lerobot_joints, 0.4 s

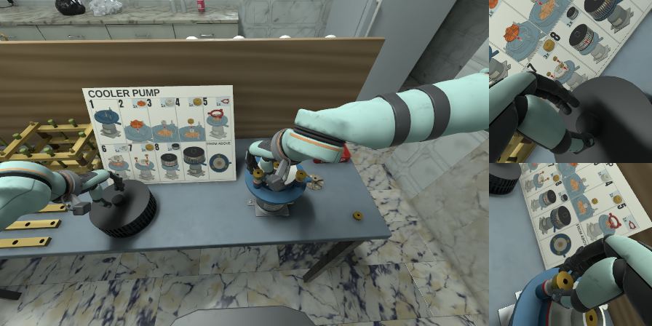R joints 104 61 -90 129 -136 64 -129, 430 -50 187, 0 0 -100, 80 59 0, 17, tips 12 24 104, 20 54 106, 5 53 105. L joints 12 69 -6 127 76 -81 56, 437 327 99, 0 -1 -100, -99 16 0, 36, tips 13 -15 105, 20 -63 106, 5 -63 105. Torso joints 230. Base. Head -2 41. Camera 150 -3 550, 65 -3 -76, -4 -100 1
{"right_j1.pos": 104.4, "right_j2.pos": 60.5, "right_j3.pos": -89.8, "right_j4.pos": 129.3, "right_j5.pos": -136.0, "right_j6.pos": 63.6, "right_j7.pos": -129.0, "right_grip.pos": 21, "right_thumb_x.pos": 12.3, "right_thumb_y.pos": 24.4, "right_thumb_z.pos": 104.4, "right_index_x.pos": 20.1, "right_index_y.pos": 54.5, "right_index_z.pos": 105.7, "right_middle_x.pos": 4.8, "right_middle_y.pos": 53.4, "right_middle_z.pos": 104.6, "left_j1.pos": 11.9, "left_j2.pos": 69.1, "left_j3.pos": -5.9, "left_j4.pos": 126.9, "left_j5.pos": 75.7, "left_j6.pos": -81.3, "left_j7.pos": 56.1, "left_grip.pos": 44, "left_thumb_x.pos": 12.6, "left_thumb_y.pos": -15.0, "left_thumb_z.pos": 104.8, "left_index_x.pos": 20.1, "left_index_y.pos": -63.3, "left_index_z.pos": 105.6, "left_middle_x.pos": 5.3, "left_middle_y.pos": -63.4, "left_middle_z.pos": 104.8, "t1.pos": 229.5, "forward.pos": 0.0, "left.pos": 0.0, "turn_left.pos": 0.0, "pan.pos": -2.3, "tilt.pos": 41.1}

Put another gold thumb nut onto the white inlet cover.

{"right_j1.pos": 104.0, "right_j2.pos": 60.4, "right_j3.pos": -90.0, "right_j4.pos": 129.3, "right_j5.pos": -136.7, "right_j6.pos": 63.6, "right_j7.pos": -128.6, "right_grip.pos": 2, "right_thumb_x.pos": 14.4, "right_thumb_y.pos": 36.4, "right_thumb_z.pos": 101.3, "right_index_x.pos": 19.2, "right_index_y.pos": 46.5, "right_index_z.pos": 103.7, "right_middle_x.pos": 4.8, "right_middle_y.pos": 50.2, "right_middle_z.pos": 103.5, "left_j1.pos": 11.9, "left_j2.pos": 69.1, "left_j3.pos": -5.9, "left_j4.pos": 126.9, "left_j5.pos": 75.7, "left_j6.pos": -81.3, "left_j7.pos": 56.1, "left_grip.pos": 44, "left_thumb_x.pos": 12.6, "left_thumb_y.pos": -15.1, "left_thumb_z.pos": 104.8, "left_index_x.pos": 20.1, "left_index_y.pos": -63.2, "left_index_z.pos": 105.6, "left_middle_x.pos": 5.3, "left_middle_y.pos": -64.0, "left_middle_z.pos": 104.6, "t1.pos": 229.6, "forward.pos": 0.0, "left.pos": 0.0, "turn_left.pos": 0.0, "pan.pos": -2.3, "tilt.pos": 41.1}
